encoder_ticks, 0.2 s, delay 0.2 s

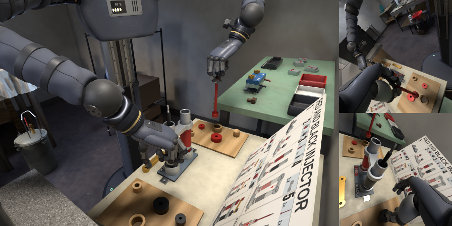R joints 77 36 -112 84 105 -26 -36, 534 -98 133, -1 -1 -100, 33 94 -1, 53, tips 15 13 124, 24 81 125, 6 80 125, -9 40 65, -22 39 60. L joints 91 70 -115 118 115 -48 -68, 373 218 241, 0 0 -100, 13 99 0, 2, tips 15 -38 125, 24 -56 125, 7 -53 126, -10 -41 61, -21 -40 55. Torso joints 838. Base. Camera 883 -253 475, -78 41 -47, 49 87 -6
2923,2454,770,3009,3244,1750,1642,53,15,13,124,24,81,125,6,80,125,-9,40,65,-22,39,60,3078,2840,745,3386,3360,1503,1279,2,15,-38,125,24,-56,125,7,-53,126,-10,-41,61,-21,-40,55,838,0,0,2048

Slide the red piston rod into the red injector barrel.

2765,2394,936,2756,3394,1603,1247,53,15,13,124,23,82,125,6,81,125,-9,40,66,-21,39,60,3197,2794,744,3503,3151,1591,1821,0,16,-42,123,23,-53,125,7,-51,125,-10,-41,61,-20,-40,56,839,0,0,2048
